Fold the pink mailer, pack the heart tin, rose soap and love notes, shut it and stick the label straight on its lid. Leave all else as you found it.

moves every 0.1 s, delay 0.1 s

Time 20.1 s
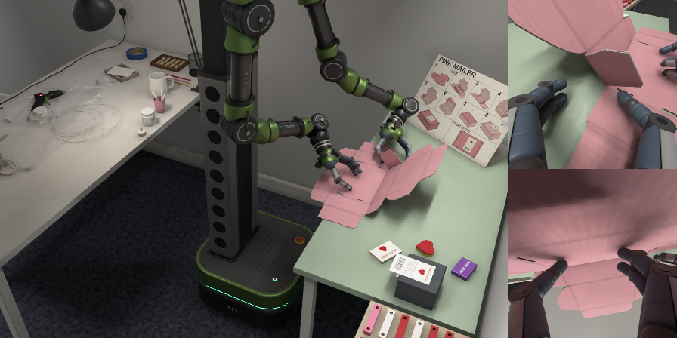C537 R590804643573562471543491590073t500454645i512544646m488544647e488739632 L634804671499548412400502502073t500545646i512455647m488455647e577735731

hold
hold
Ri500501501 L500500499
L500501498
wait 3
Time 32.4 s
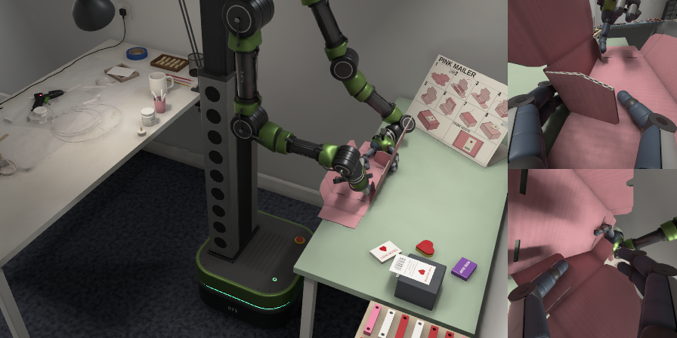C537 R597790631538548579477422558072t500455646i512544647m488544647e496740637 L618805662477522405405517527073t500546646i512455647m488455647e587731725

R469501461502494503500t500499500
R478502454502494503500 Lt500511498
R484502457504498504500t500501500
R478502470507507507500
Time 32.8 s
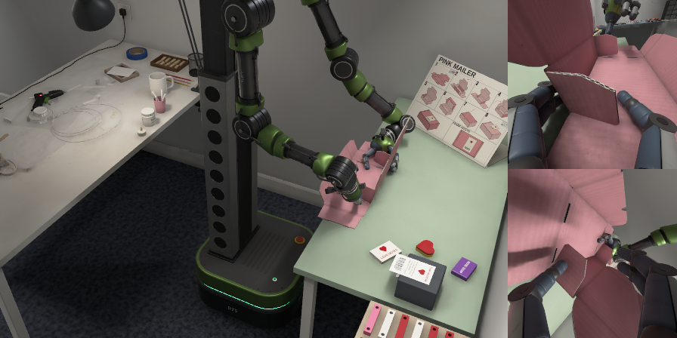C537 R587791618531547583476419554074t500454646i512544647m488544647e498740636 L618805661477522405405517527073t500546645i512456646m488455647e587731725

R466503485511516511500
R456503496514521515500 Lt500511500
R455503499514523516500
R456502499514522515500 Li500502500
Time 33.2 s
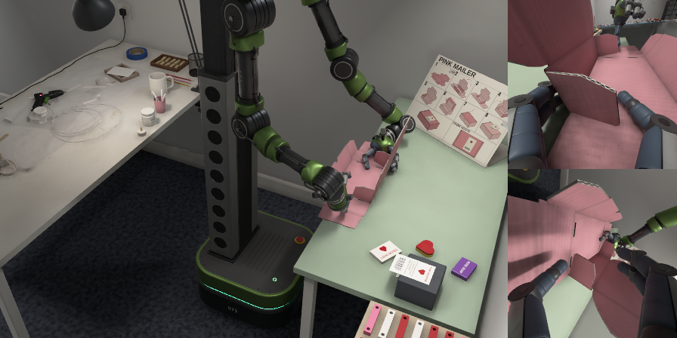C537 R576791612540540583496411545073t500454646i512544647m488544647e497740636 L618805661477522405405517527073t500546645i512456646m488455647e586731725

R459503499513522515500 Lt500511500
R462504501513520515500
R466507506514520515500 Lt500511500
R472510514515520516500 Li500502501
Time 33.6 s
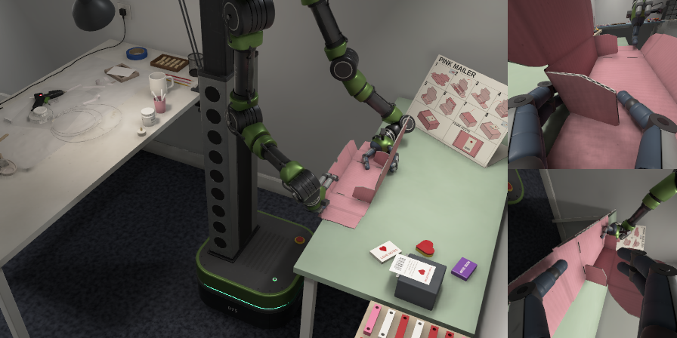C537 R563792611554536576522407528073t500454646i512544647m488544647e492739645 L618805661477522405405517527073t500545645i512456646m488455647e587731725

R482510521517520515500 Lt500511500
R498506525519520513500
R514499520516517509500 Li500503500
R527491507507512506500
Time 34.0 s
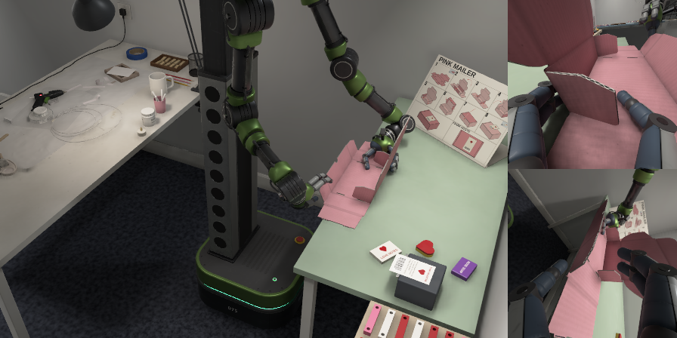C537 R558795618566531569541409502073t500454646i512544647m488544647e488738652 L618805662477522405405517527073t500545645i512456647m488455647e587731725

R536485497498507506500
R545482496490505508500
R549482506486504510500
R548484523485504511500
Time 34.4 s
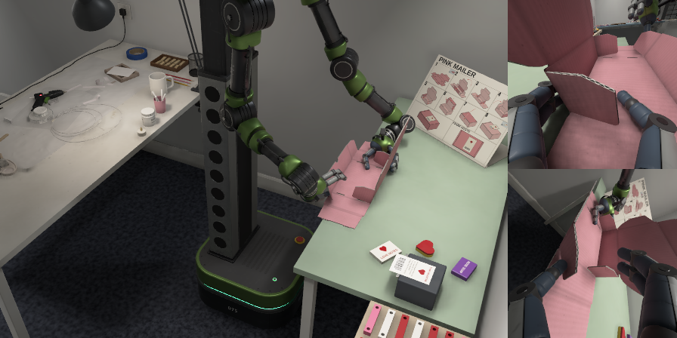C537 R569791618569536563547412498073t500454646i512544647m488544647e487739650 L618805662477522405405517527073t500545645i512456647m488455647e587731725

R539488539484504511500
R523494551484503511500
R509498553485501510500t500502500
R500499546487499509500
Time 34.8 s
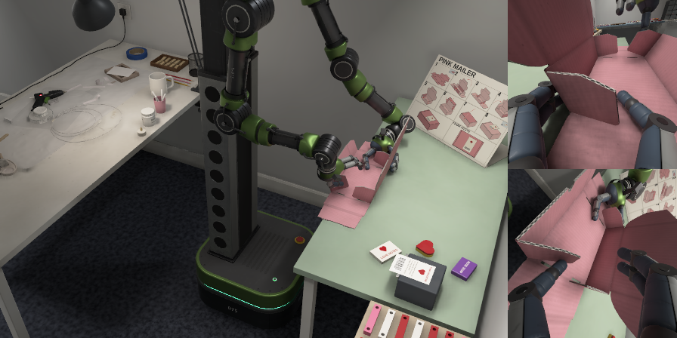C537 R583788631564558550561422513074t500454646i512544647m488544647e483739645 L618805662477522405405517527073t500546646i512456647m488455647e587731725

R497499535490498507500
R497499520t500501500
R499500506499500501500 Li500502499
R500501492503501498500
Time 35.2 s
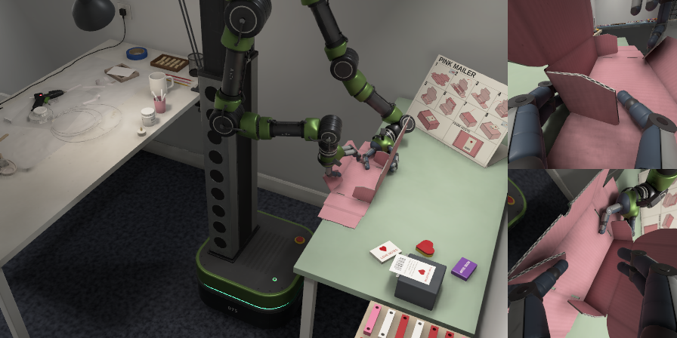C537 R583788641559568543566429523072t500455646i512544647m488544647e478738642 L618805662477522405405517527073t500545646i512456647m488455647e587731725

R502501480507502495500
R503499467510501492500
R501499457512501491500t500499500
R492500450513499491500
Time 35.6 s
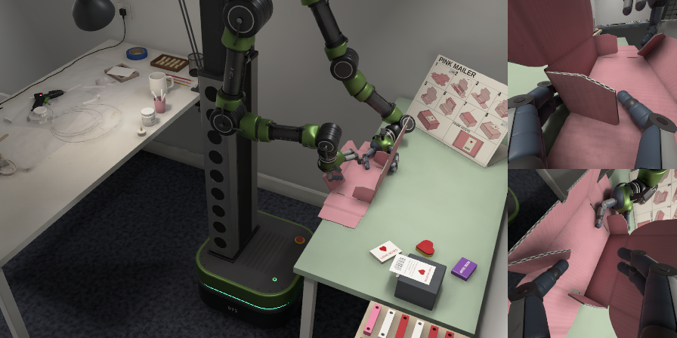C537 R583788636562563547563424517071t500456646i512544647m488544647e479738644 L618805662477522405405517527073t500545646i512456646m488455647e587731725

R481504451513498491500
R472506460512498490500
R466510473513501491500
R461515487517509493500 Li500503501
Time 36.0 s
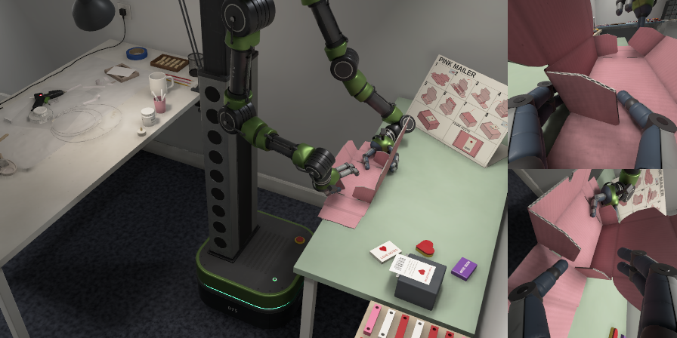C537 R577789619568545557553415504072t500455646i512544647m488544647e486739646 L618805662476522405405517528073t500545646i512456646m488455647e587731725

R459521496523518496500
R459527501527524497500
R461532502528528497500
R461535501528529497500
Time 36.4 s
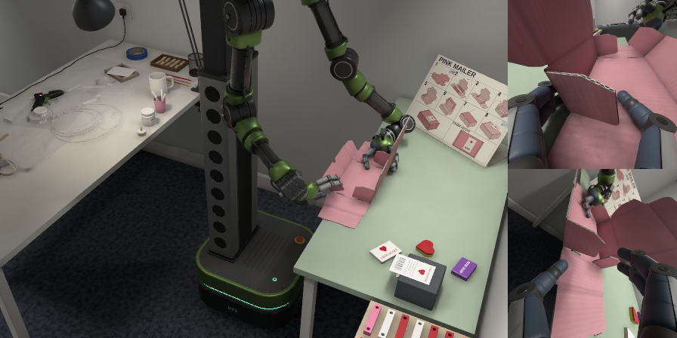C537 R564795617582526552545415471072t500455646i512544647m488544647e487738653 L618805662477522405405517527073t500545646i512456647m488455647e587731725

R462536502527530498500
R466536503526531500500
R473536505524531501500
R484536504523531503500 Li500502500
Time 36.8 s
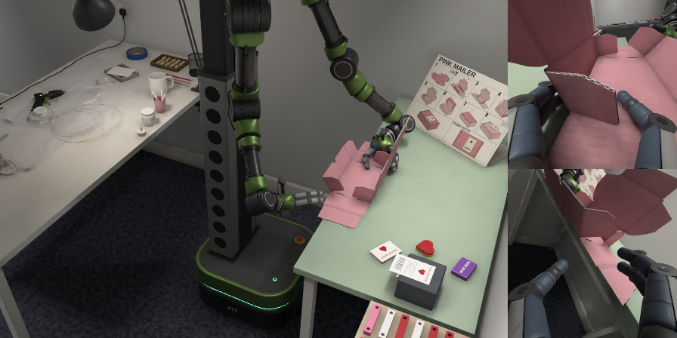C537 R552807617596511525525430433072t500455646i512544647m488544647e493737659 L618805662477522405405517527073t500545646i512456647m488455647e587731725

R494535500523529503500 Li500502500
R503530492523524502500 Li500502499
R507522488520518501500
R506512490513511500500
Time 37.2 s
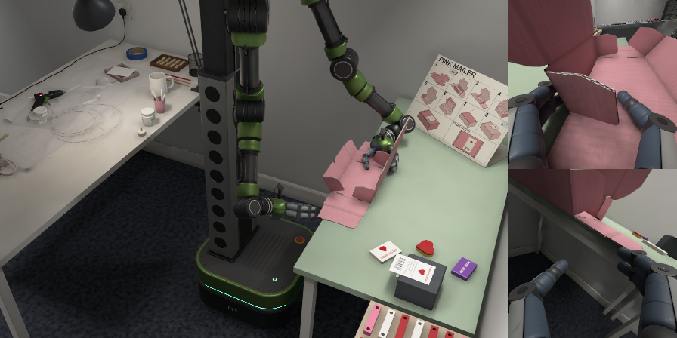C537 R550819615599510495501452412072t500455646i512544647m488544647e497738658 L618805662477522405405517527073t500545646i512456647m488455647e587731725

R503505495
hold
hold
hold
R505500498 L494509502
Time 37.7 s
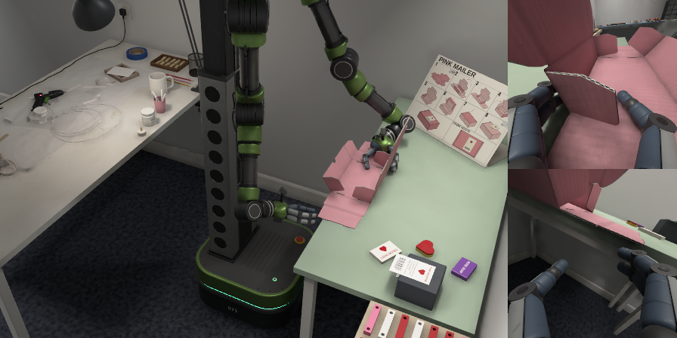C537 R551821613599511489494459409072t500455645i512544647m488544647e497738654 L618805662477522405405517527073t500545646i512456646m488455647e587731725

R509500496 L492509503
R513500494 Li500503500
R513498494499499500500
R509487496498498499500 L494509502t500514499
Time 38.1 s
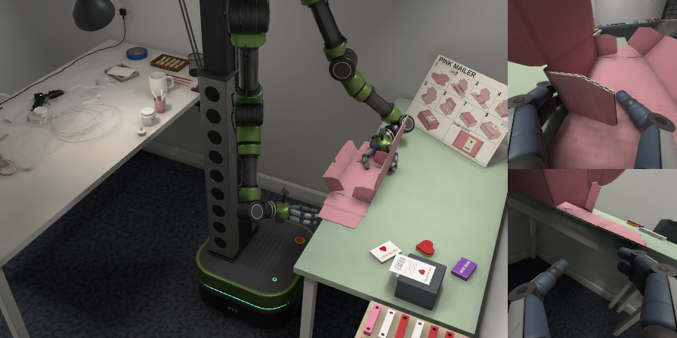C537 R554821612599511489495459409072t500455645i512544647m488544647e496738653 L618805662477522405405518527071t500543646i512455646m488455647e585732726

R506475499496495498500
R509466500493491497500 Lt500515499
R514465501491487496500 Lt500516499i500505501
R515465503489482495500i500501500
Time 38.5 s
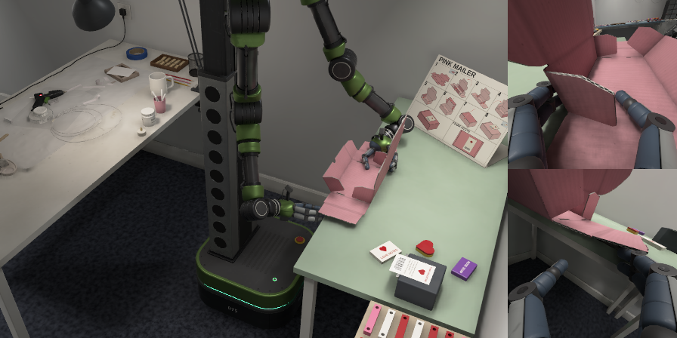C537 R557814611599509494499456410072t500455646i512544647m488544646e494738657 L618805662477522405405518527071t500543646i512454646m488455647e585732726

R514466508489478495500 Lt500517499
R508468517492476495500 Li500505500
R502471526496476495500
R501474532500477496500 Lt500517498
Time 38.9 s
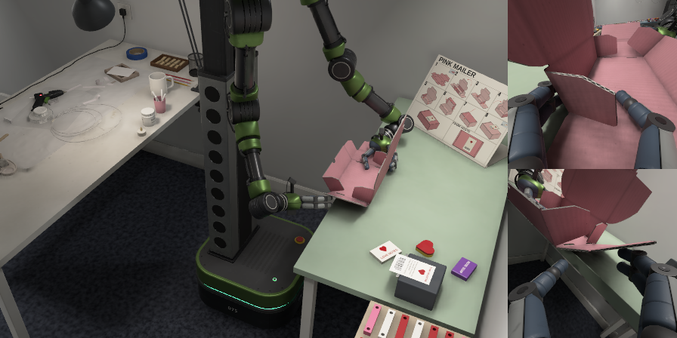C537 R561803614599505516516445418073t500455645i512545647m488544647e491738657 L617805662477522405405518527071t500544646i512455647m488455647e585732726

R505477533502478496500 Lt500517498
R516482526501481497500i500498499 Lt500518498
R527487515497484497500 Li500504499
R534489505491484497500
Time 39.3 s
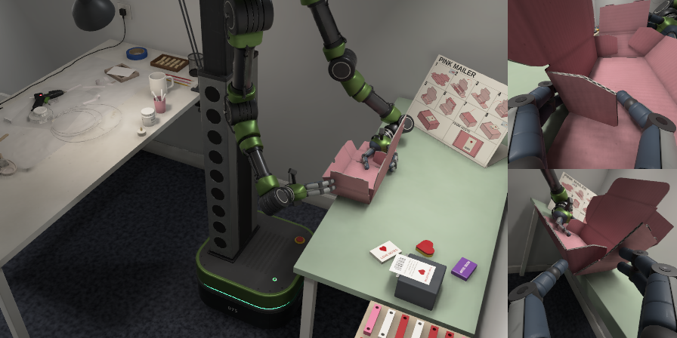C537 R563795625592500540534445424073t500455645i512545647m488544647e489738655 L618805662477522405405518527071t500544646i512456647m488455647e585732726

R533489500485483498500i500499500 Lt500518498
R524488502480485504500
R515487506477490511500i500499501
R508486508475497517500 Lt500518498i500503500
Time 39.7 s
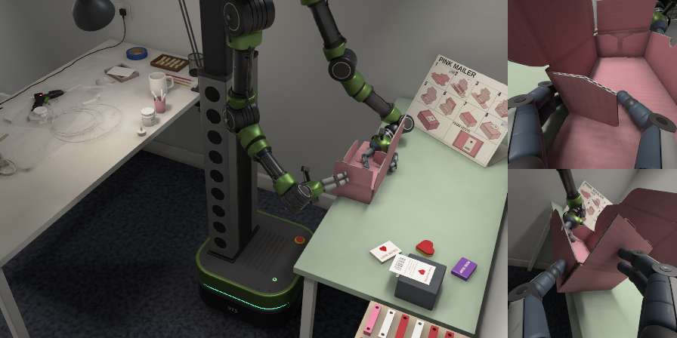C537 R572792626583504555544436437074t500454645i512544646m488544647e489739647 L618805662477522405405518527072t500545645i512456646m488455647e585732726

R505487507475503520500 Lt500518498
R505490507474507521500t500504500
R505495508474508521500
R507504511473508519500t500504500 Lt500519498
